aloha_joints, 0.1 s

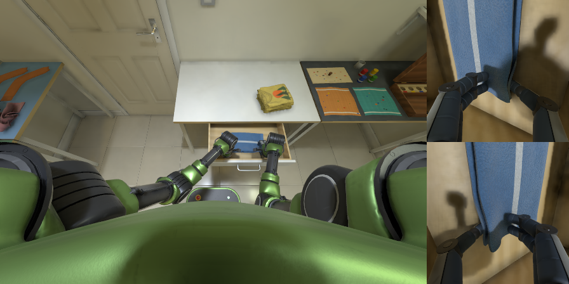R joints 18 -7 94 -4 -97 -20, 447 -322 699, 48 2 -87, 87 3 48, 32, tips 0 -26 145, 12 24 146, -12 24 146. L joints -43 10 74 7 -94 36, 447 -87 698, 47 -6 -88, -87 10 -48, 31, tips 0 25 145, 12 -23 146, -12 -23 146. Torso joints 619. Base. Head 0 66. Camera 92 -1 1602, 41 0 -91, 0 -100 0
[-0.753, 0.178, 1.297, 0.119, -1.633, 0.630, 0.25, 0.000, 0.025, 0.145, 0.012, -0.023, 0.146, -0.012, -0.023, 0.146, 0.311, -0.113, 1.633, -0.062, -1.700, -0.346, 0.26, 0.000, -0.026, 0.145, 0.012, 0.024, 0.146, -0.012, 0.024, 0.146, 0.619, 0.000, 0.000, 0.000, -0.001, 1.152]

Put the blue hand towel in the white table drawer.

[-0.752, 0.184, 1.299, 0.136, -1.673, 0.633, 0.25, 0.000, 0.025, 0.145, 0.012, -0.023, 0.147, -0.012, -0.024, 0.146, 0.304, -0.102, 1.631, -0.078, -1.752, -0.342, 0.25, 0.000, -0.025, 0.146, 0.012, 0.024, 0.146, -0.012, 0.024, 0.146, 0.619, 0.000, 0.000, 0.000, -0.001, 1.152]
